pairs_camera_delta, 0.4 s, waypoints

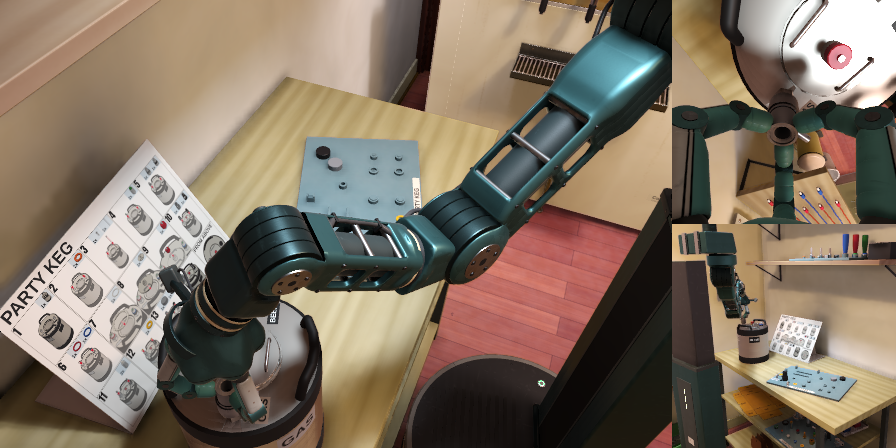R -123 193 670, -1 70 71, 99 -11 12, 21, tips 0 -20 135, 16 9 135, -17 10 136. Base. Camera 1705, 0 -68 -73

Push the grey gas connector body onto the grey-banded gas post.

position x=+0 y=+13 z=+14 rotation rx=+0.4 ry=+0.4 rz=-0.4 grip=-15 thumb thumb_x=+0 thumb_y=+17 thumb_z=-12 index index_x=-22 index_y=-14 index_z=-21 middle middle_x=+22 middle_y=-16 middle_z=-21 | base forward=+0 left=+0 turn_left=+0.0
